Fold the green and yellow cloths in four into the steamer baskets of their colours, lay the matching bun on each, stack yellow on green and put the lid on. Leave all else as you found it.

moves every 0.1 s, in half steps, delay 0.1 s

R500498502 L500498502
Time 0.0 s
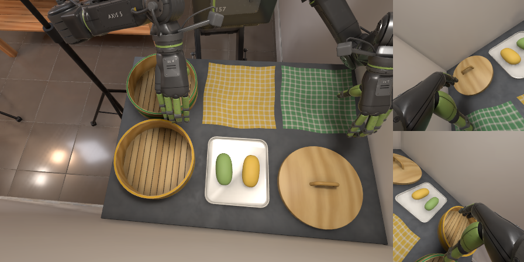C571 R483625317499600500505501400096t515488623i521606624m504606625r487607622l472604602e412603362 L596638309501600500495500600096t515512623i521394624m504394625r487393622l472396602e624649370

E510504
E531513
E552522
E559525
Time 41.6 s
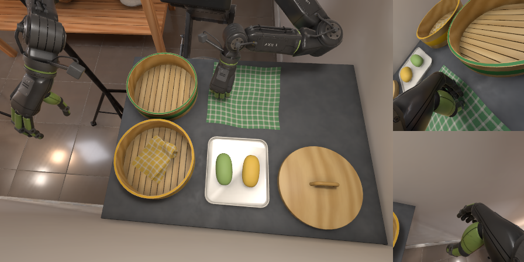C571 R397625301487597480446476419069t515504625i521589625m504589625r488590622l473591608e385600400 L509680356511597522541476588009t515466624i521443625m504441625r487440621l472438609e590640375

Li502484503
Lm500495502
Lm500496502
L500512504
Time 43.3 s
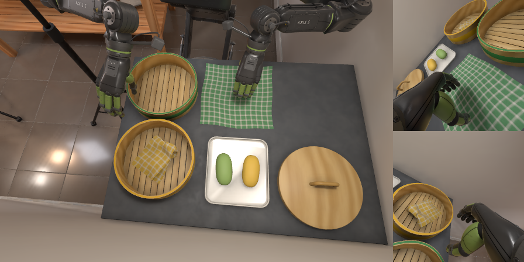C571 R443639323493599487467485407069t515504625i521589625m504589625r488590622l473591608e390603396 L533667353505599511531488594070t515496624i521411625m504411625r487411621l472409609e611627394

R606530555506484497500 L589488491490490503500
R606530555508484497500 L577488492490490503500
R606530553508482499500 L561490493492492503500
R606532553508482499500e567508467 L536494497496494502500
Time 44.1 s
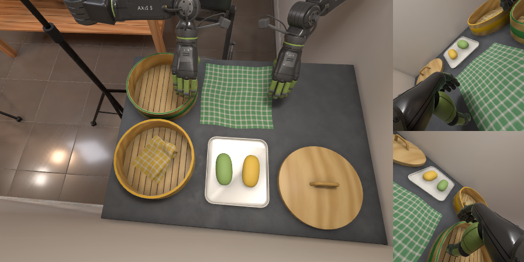C571 R490653346498600496492496400069t515504625i521589625m504589625r488590622l473591608e415607382 L558664349500600500522500598070t515496625i521411625m504411625r487411621l472408608e622608421

R569538538504490498500
R544530526502494498500
R521516514502496498500
R507506507
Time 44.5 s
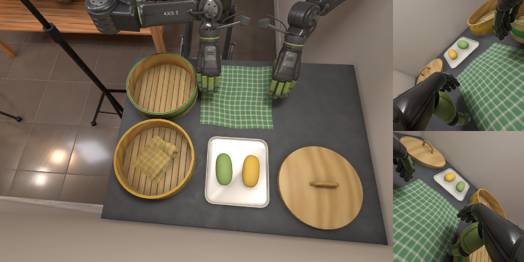C571 R506661354499600500499500400069t515504625i521589625m504589625r488590622l473591608e428612379 L558664349500600500522500598070t515496625i521411625m504411625r487411621l472408608e622608421

hold
hold
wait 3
R496498502
hold
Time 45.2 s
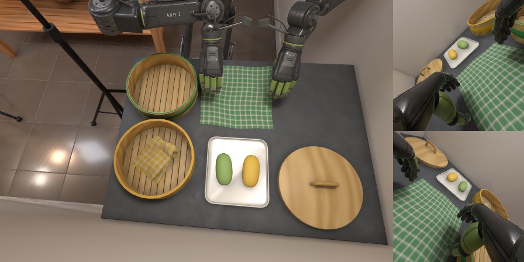C571 R507662355500600500500500400069t515504625i521589625m504589625r488590622l473591608e429613379 L558664349500600500522500597070t515496625i521411625m504411625r487411621l472408608e622608421

hold
hold
R498504502 L496502502
R492522499498502500500 L490520501
R486546499498504500500 L484542501500502500500
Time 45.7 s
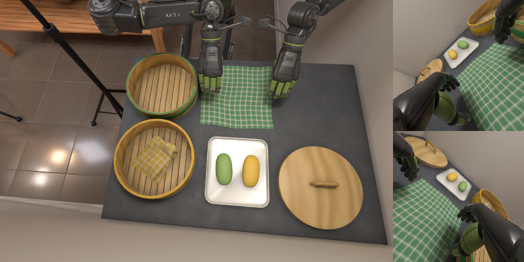C571 R506663355500600500500500400069t515504625i521589625m504589625r488590622l473591608e428613379 L557664349500600500522500598070t515496625i521411625m504411625r487411621l472408608e622609421

R486568499500504500500 L482560499
R490574499500504500500 L484568499500502500500
R494564501 L492560501500502500500
R498546502 L496542504
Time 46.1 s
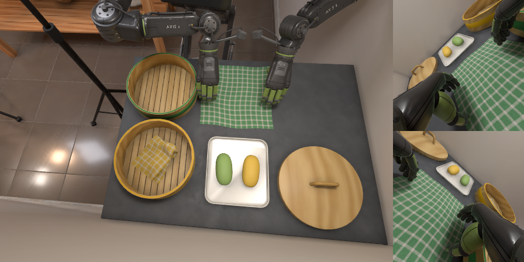C571 R504676354500600500497500400069t515504625i521589625m504589625r488590622l473591608e427621380 L554676349500600500523500597070t515496625i521411625m504411625r487411621l472408608e621613416

R498526502 L498522504
R498514504 L500516506m500498501
Rm500501501 L500512504
R500512502 L502510504
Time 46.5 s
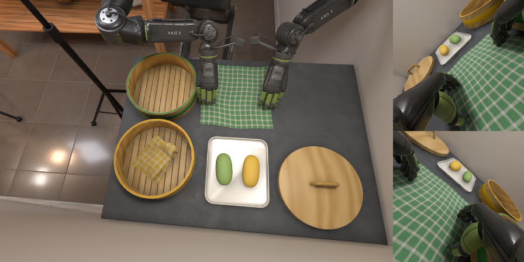C571 R504681354500600499497499400069t515505624i521589625m504589625r488590622l473591608e427624380 L554681348501600499524501597070t514495624i521411625m504411624r487411621l472408608e621614414

R500510502 L500508504t502501500m501499502
R498508502 L500508504
hold
hold
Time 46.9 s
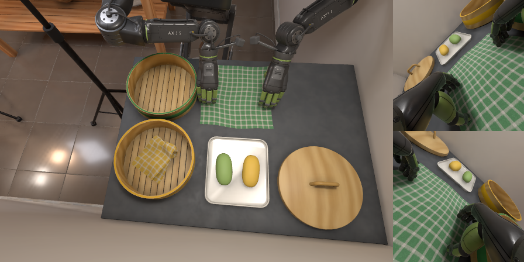C571 R504681354500600499497499400069t515504624i521589625m504589625r488590622l473591608e427624380 L554680349500600499524501597070t515496624i521411625m504411625r487411621l472408608e621614415

R498508504500500500500t500502500i500498501m500499501r500498500l500498501 L500508504502500500500t501498500i500503500m500502501r500502500l500502501
R498508504498500500500t500504500i500496500m500499500r500493500l500493501 L498508504500500502500t500494500i500505500r500506500l500507501
Rt501511500i500493500m500497500 Lt501487500i500508501m500504500r500507500
Rt501518499i500491499m500494499r500495500e502516502 Lt501480499i499510500m500506499l500505500
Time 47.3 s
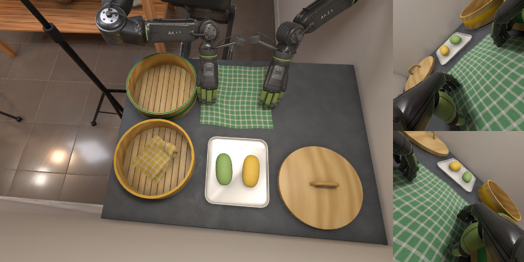C571 R504681354500600498497498400068t515505624i521587626m504589625r488587622l473588609e427624380 L554680349500600497524502597068t515495624i521413625m504412625r487413621l472412609e621614415

Rt501519499i500491500m500494500r500496500l500498500 Lt502480499i499509500m500507499r500504500l500502500
Rt501518498i500492499m500493499r500495500l500496500 Lt502482498i500508499m500507499r500505500l500504500
R496508496t501513499i500493500m500493500r500493500l500493500 Li500507499m500507500r500507500l500507500
Ri500494500m500493500r500492500l500492500 Lt501495499m500506500r500508500l500508500
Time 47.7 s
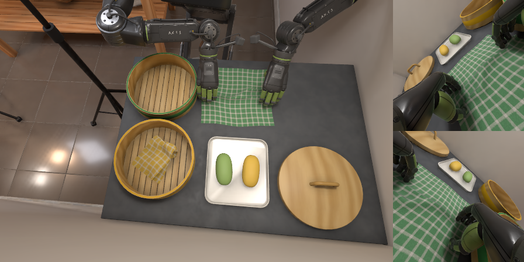C571 R504681355500600499497499400043t515521623i521576625m504582625r488580622l473582609e427626380 L554681349500600498524502597042t515478623i521424625m504419624r487420621l472418610e621614415

Rt500501500m500495500r500493500l500493500 Lt500500501r500507500l500507500
Rm500496500r500494500l500495500 Lt500502501i500502501m500503501r500505500l500505500
R498508502t500497501i500501500m500498500r500498500l500498500 Lt500503501i500501501r500503500
Rt500494502m500501501r500501500l500501500 Lt500501501i500502501m500503501r500503500l500503500
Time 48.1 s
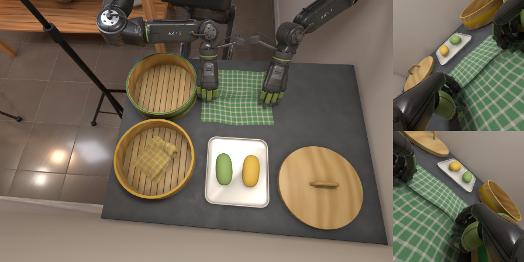C571 R504681354501600498497498400031t515527623i521571625m504574624r488571622l473573609e427626380 L554681349499600498524502597031t516473623i521428625m504425624r487429621l472427610e621614415

Rt500499501i500499500m500501500r500498500l500498500 Lt500496500i500504500m500504500r500503500l500503500
Rt500504500i500496500m500499500 Lt500493499i500505499m500504500r500503500
Rt501510498i500492499m500497500l500497500e502514502 L500508504500500500500t501488497i500508498m500505499r500503500l500503500
R498508500498500502500t501512498i500492499m500496500r500498500l500498500e500524504 Lt501489497i500507498m500505499r500503500
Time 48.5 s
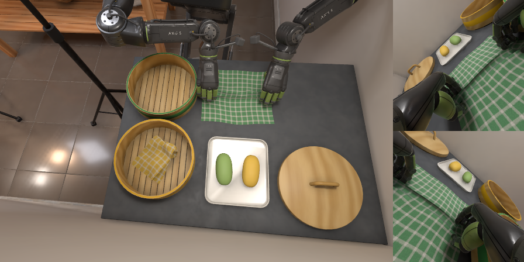C571 R504681354501600498497498400030t515527623i521570625m504574625r488569622l473571609e427626380 L554681349499600497524503597026t515471623i521432625m504429625r487432621l472430610e621614415

Rt501511498i500493499m500496500r500498500l500498500e502516502 Lt501492498i500506499m500504500r500503500l500503500
Rt501507498i500494499m500496500r500496500l500496500 Lm500503501l500503500
Rt500505499i500495499m500496500r500496500l500496500 Lt500497500i500503500m500502501r500502500l500503500
Rt500504499i500495499m500496500r500496500l500496500 Lt500497500i500503500m500502501r500503500l500503500
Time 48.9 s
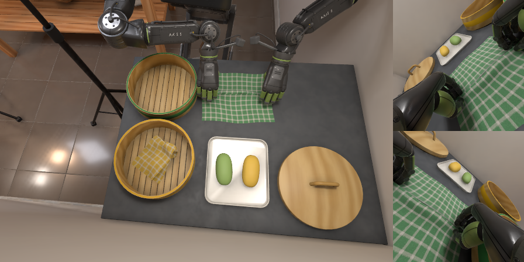C571 R505682353500600496497496400011t516540621i521562624m504569624r488566622l473568609e427628381 L554681348499600496524504597008t517460620i521439623m504435623r487436621l472434610e621614416

R498506504500500500500l500497500 L498504504500500500500t500497500i500504500m500502501r500503500l500503500
R500504504t500503499i500496499m500498500r500497500l500497500 Lt500496499m500502500r500503500
Rt500503499m500498500 Li500504499m500503500r500503500l500503500
Lt500495498i500504499
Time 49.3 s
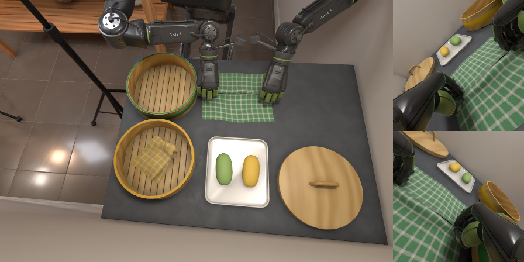C571 R505682354500600496497496400004t516542620i521559623m504564623r488562622l472564609e428629381 L553681348499600495525505597004t517459621i521442624m504438624r487439621l472437610e621614416

R498504504t500504500i500496500r500499500l500499500 Li500504499r500502500
Rt500504499e500510502 Li500504499m500502500
Rt500505499m500498501r500498500l500498500 Lt500495499i500504499m500502500l500501500
Rt500506498i499495499m500497500r500497500l500498500e502512502 Lr500501500
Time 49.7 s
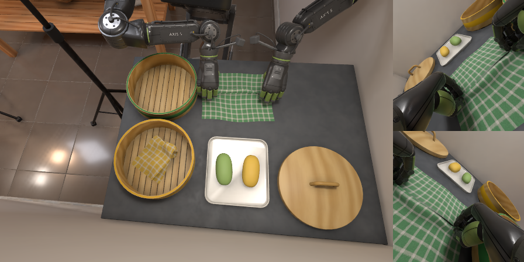C571 R505682354500600496497496400003t516543621i521558624m504563624r488560622l472562609e427629381 L553681349499600496525505597002t517458620i521442623m504439624r487442621l472440610e621614416

Rl500498500 Li500504499m500502500
Ri500494499m500497500l500498500 Lt499494498i500505499m500503500r500501500l501501500
Rt501507498r500499500 Lr500501500
Ri500493498r500499500 Li500506499r500501500l500502500
R498504504t501508497m500498499r500498500l500498500 L500504504r500501500
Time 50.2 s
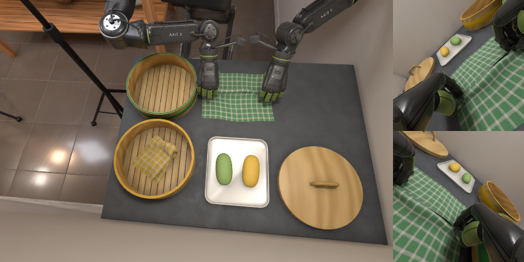C571 R505682354500600496497496400001t516543622i521557624m504561624r488558622l472559609e427630381 L553681349499600495525505597001t517458621i521443624m504440624r487443621l473441610e621614416

R498494504i499493498m500497499 L500494504m500503499r500501500
R498482502 L500482504t500493498i499506498m500502500r500502500l500501500
R498472502 L498470502m500502500
R498470504t501508497i500493497r500499500 L498468502t500492498i499507498m500502500
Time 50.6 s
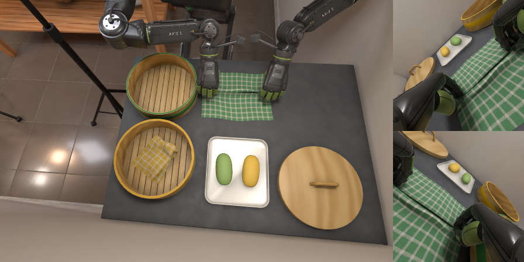C571 R505679354500600497497497400000t516543621i520557625m504559624r488556622l472557609e427630381 L554679349499600496524504597000t517457621i521443625m504442624r487445621l472443610e621613416

R498480504l500499500 L498480504t500492497m500503499r500501500l500501500
Rt501509497i500493498 L498490502t500492497i500508497r500501500l500502500
Rm500499500 Lt500491497i500509497m500503499
Lr500501500
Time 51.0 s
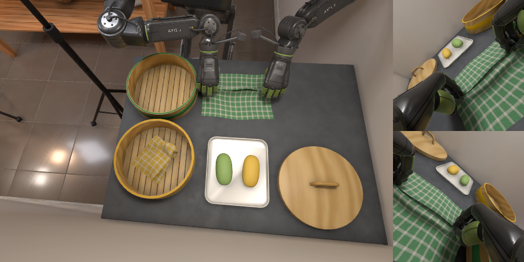C571 R505676354500600497497497400000t516544622i521557625m504558624r488555622l472556609e427628381 L553675349499600496524504597000t516457622i521443625m504443624r487446621l472444610e622612417

Ri499492497m500498500r500499500l500499500
R500496502i499491497 Lm500503499r500501500l500501500
R502482504506500500500t501509496r500498500 L500486504506498497500t500490496i499510497r500501500
R503464506516500499500i500491497m500498499 L503468506515498493500
R507434515526498498500t501510496e507440493 L507438513525500492500m500503499r500501500
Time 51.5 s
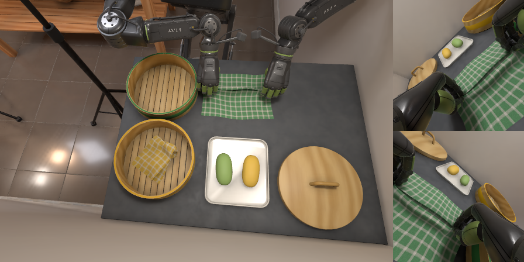C571 R505675354500600498497498400000t515543622i520556625m504557624r488554622l472556609e428627380 L554675349500600498524502597000t516457622i521443625m504444624r487447621l472446610e622612417

R510406523532498499500e511390493 L508410521531500493500e499502494
R510402527528500498500e514396497 L508406527529502492500i500510496m500503499l501501500e494508477
R508424523520500498500e514440501 L506426523523502494500
R500480494514500499500 L500480494514500495500
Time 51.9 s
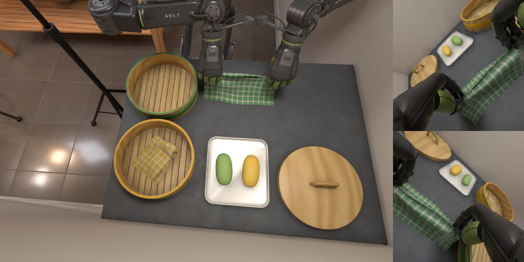C571 R507659359500598518498518402000t516543622i521556625m504557624r488553622l472555609e429610379 L556659353504598517523482596000t516457622i520443626m504444624r487448621l472446610e621613413

R493540459508500501500 L493540459508500497500
R488580429508500501500 L490580429508500497500
R485592412510500499500 L487590415510500497500
R485582412510500499500 L487580415510500497500
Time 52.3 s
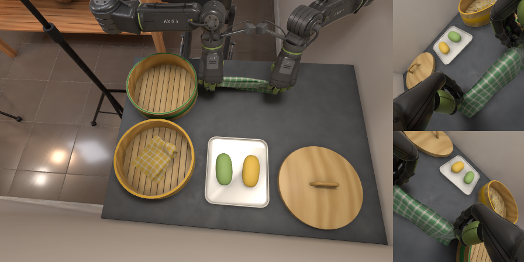C571 R507663352500596527498527404000t516543622i521556625m504557624r488553622l472555609e430613379 L555663347507596526523473594000t516457622i521443625m504444624r487448621l473447610e617621403

R486564421508500499500 L486564423508500497500
R489540443504500500500 L491540443504500498500
R491520467 L495518465
R495506486498500500500t501506498i500494498m500501500r500502500l500502500 L497504486t500493497i500507497m500501499r500498500l499497500
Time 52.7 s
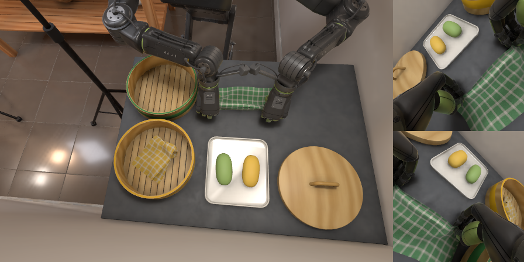C571 R504678335501594535498535406000t516543622i521556625m504557624r488553622l472555609e435622379 L553678330508594534523465591000t516457622i521443625m504444624r487448621l473447610e608632390

Rt500496501i500502500m500504501r500508500l500507500 Lt499504500i500499499m500496500r500492501l500495500
Rt499487502i500508500m500508501r500511500l501508500 Lt499513502i500493500m500491501r500489500l499488500
Rt499485502i500509500m500507501r500510500l500509500 Lt499515503i500491501m500491501r500489500l500490500
Rl500507500 Lt499511502i500493501r500493500l500491500
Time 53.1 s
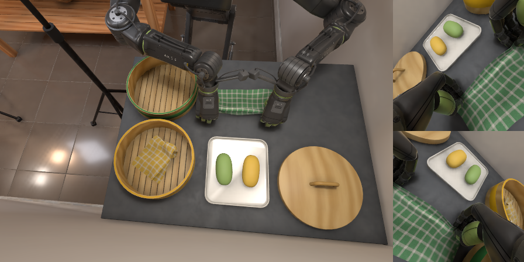C571 R504679333501594534498534406006t515539623i521558625m504561625r488560622l472561609e436622379 L553679328508594533523466591006t516461623i521442625m504440625r487441622l472441610e607633389

Rl500504500 Lm500498500
Rt500499500 Lt500501500
hold
hold
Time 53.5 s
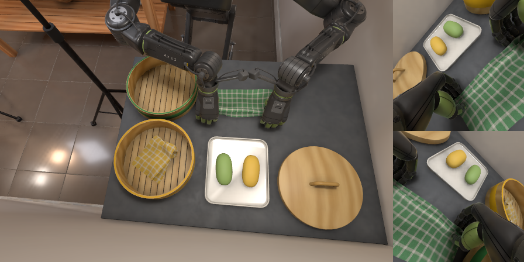C571 R504679333501594534498534406022t515528624i521565625m504565625r488566622l472568609e436622379 L553679328508594533523466591022t515472625i521435625m504435625r487435622l472432610e607632389

R497496490 L497496488i500499500
R496494478 L494494475502500500500
R494494473 L493494469
R494494475 L492494473
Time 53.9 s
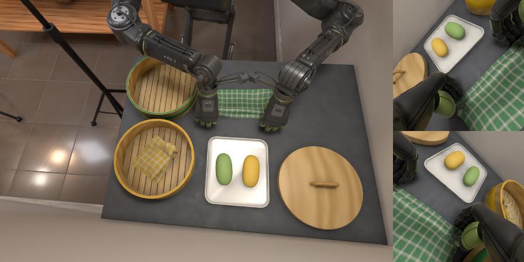C571 R504678330501594534498534406022t515528624i521565625m504565625r488566622l472568609e438622379 L552678324508594534523465591023t515472625i521434625m504435625r487435622l472432610e605633387

R495488486498502500500 L495488486498500500500
R496478498494502500500e502482496 L498478498494502500500
R492450501486500501500 L498458504486504503500
R482422499476500502500t500493500i500507500m500507500r500507500l500507500 L494442505481510506500t500505500i500495500m500494500r500494500l500494500e521478518
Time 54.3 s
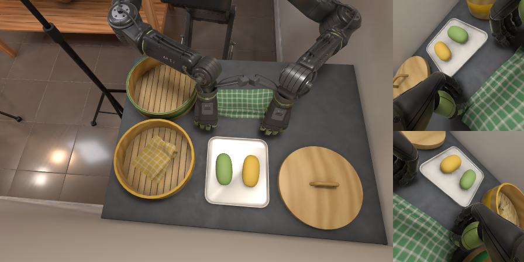C571 R503675326501595532497532405022t515528624i521565625m504565625r488566622l472568609e439620379 L552676321508595531524468592023t515472625i521434625m504435625r487435622l472432610e603634385

R460398495470502502500t500481500i500518500m500516500r500514500l499518500 L485442511481522508500t500517500i500483500m500484500r500482500l500483500e521474518
R439388491468504501500t500477500i500522500m500522500r500521500l499520500 L478454518485536509500t500528500i500472500m500477501r500473500l499478499
R417386485468504501500r500516500l501513499 L472472524489548509500t500525500i500476500m500480501r500478500l500481497
R405390482468504501500m500509500r500510499 L468486525493556509500t500515499m500484499r500486499l501490497
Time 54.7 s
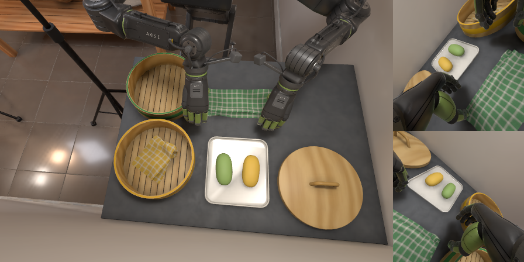C571 R493654323500600509495509401061t515509624i521585625m504584625r488583622l471588610e427609380 L548665323507598517544481588065t515493625i521412626m504415626r487412622l471411609e607629389

R393402479470508502500l501503499e415454529 L468494527495558510500l501494497
R385416478474512502500l500501500e419462533 L469494530495558510500m500496499
R376438476480516504500l500501500e423478536 L469492530495560508500
R366458473486520503500l500501500e431492534 L468494527495560508500
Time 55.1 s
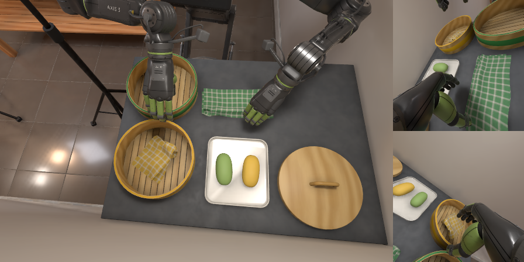C571 R470634317499599488488488401070t515504624i521589625m504589625r488589621l473591609e408599386 L542664328507599510578489562083t515502624i521404626m504404625r487403621l473407608e608629390

R358474470492524503500e437498535 L468496527497560508500
R356480470494528501500e445502534 L468494527495558508500
R354484470494528501500e453502530 L470494528495558510500
R354484472494528503500e459502529 L472494528495556508500
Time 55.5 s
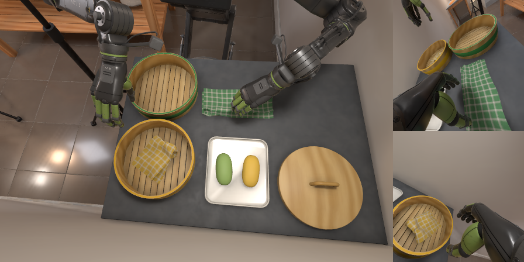C571 R440629310494598482471481406070t515504624i521589625m504589625r488590621l473591609e394599394 L535663334504600504597495523084t515502624i521404626m504404625r487403621l473406607e606631388

R356484472496528504500e470502524 L474494524496548506500
R360484472496526502500e479502516 L480494518498538506500
R378486476496524502500e485502513 L487496511500524504500
R401488482494520501500e492502505 L493498507500512502500
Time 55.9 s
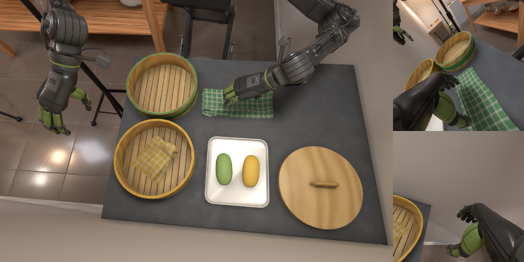C571 R409626303489598481453478415070t515504624i521589625m504589625r488590621l473591609e387599399 L530662338500600501599500490084t515502624i521404626m504404625r487403621l473406607e603634384

R439494489496512502500 L498500504500504500500
R470496496498506502500
R490494499
hold
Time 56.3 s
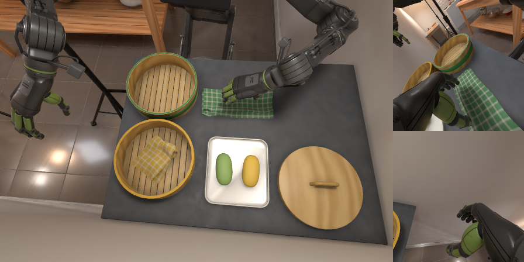C571 R397625300487597480447476419070t515504624i521589625m504589625r488590621l473591609e385599400 L529663338500600501599500486084t515502624i521404626m504404625r487403621l473406607e602634383

hold
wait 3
R502500504
hold
hold
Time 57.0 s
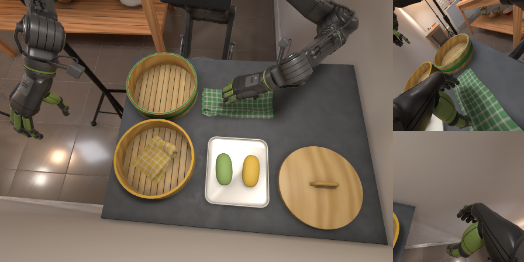C571 R397625300486597479447475419070t515504624i521589625m504589625r488590621l473591609e385599400 L529663338500600501599500487084t515502624i521404626m504404625r487403621l473406607e602634383

hold
L500508504500498500500
L499530508498492500500
L499554510498490500500
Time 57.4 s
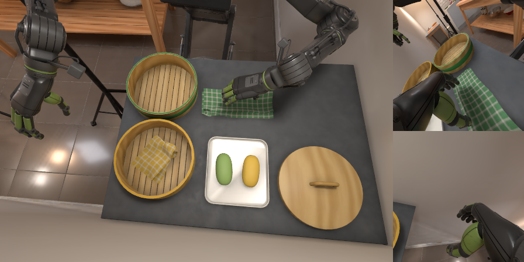C571 R397625301486597480447475419070t515504624i521589625m504589625r488590621l473591609e385599400 L529664338500600501599500488084t515502624i521404626m504404625r487403621l473406607e602634384

L497570510498490500500
L497570508500492500500
L500558504
L500538502
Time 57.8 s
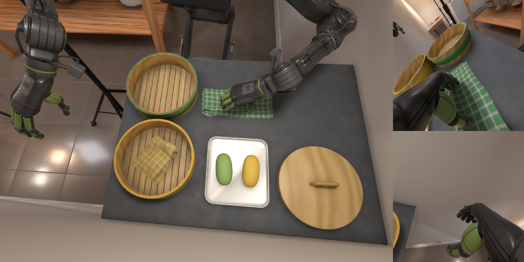C571 R398625301486597480447475419070t515504624i521589625m504589625r488590621l473591609e385599400 L529679339500600500600500495084t515502624i521404626m504404625r487403621l473406607e604638388

L500520502
R500498502 Lm500499501
L502512502
L502510502
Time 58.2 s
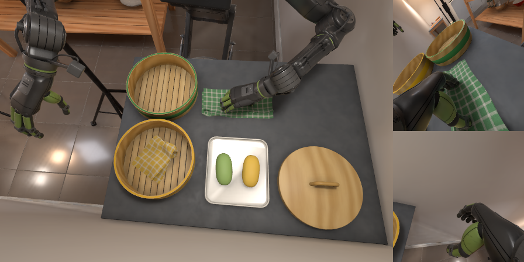C571 R397625301486597479447475419070t515504624i521589625m504589625r488590621l473591609e385599400 L529681339499600499600501495084t515503624i521404626m504405624r487403621l473406607e604639389

L502508502t500499501m500498502
hold
Li500499499
hold
Lm499497501
